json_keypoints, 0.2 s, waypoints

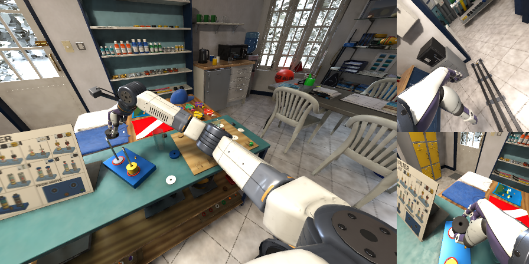R 700 70 220, -13 45 -88, 98 21 -3, 26, tips 15 19 124, 15 74 125, 6 45 62, -10 43 56, -22 42 50. L 100 731 304, -1 0 -100, 12 -99 0, 96, tips 15 12 123, 21 -106 124, 4 -106 125, -13 -107 122, -28 -104 102. Base. Head -28 37. Camera 127 -41 555, 71 -38 -60, -47 -88 0
{"right": {"points": [715.8, 15.2, 325.6, 678.1, 64.8, 220.5, 722.9, 74.6, 219.1], "thumb": [15.0, 18.6, 124.3], "index": [15.1, 73.7, 125.1], "middle": [6.4, 45.2, 62.4], "ring": [-10.2, 42.6, 55.9], "little": [-21.9, 41.8, 50.5]}, "left": {"points": [101.0, 731.0, 423.9, 107.5, 673.4, 303.9, 93.1, 788.5, 303.9], "thumb": [15.0, 12.0, 123.1], "index": [21.1, -105.7, 124.2], "middle": [4.0, -106.2, 125.3], "ring": [-12.6, -106.9, 121.5], "little": [-28.2, -104.4, 102.2]}, "base": [0.0, 0.0, 0.000], "head": [-0.491, 0.642]}

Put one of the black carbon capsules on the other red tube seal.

{"right": {"points": [732.0, 43.5, 328.1, 702.6, 94.5, 222.3, 732.6, 101.0, 221.6], "thumb": [15.9, 34.3, 121.6], "index": [16.7, 59.1, 122.3], "middle": [6.4, 44.4, 63.1], "ring": [-10.7, 42.1, 56.5], "little": [-21.6, 41.8, 50.4]}, "left": {"points": [100.9, 730.9, 423.9, 107.6, 673.3, 304.0, 93.3, 788.4, 303.9]}}
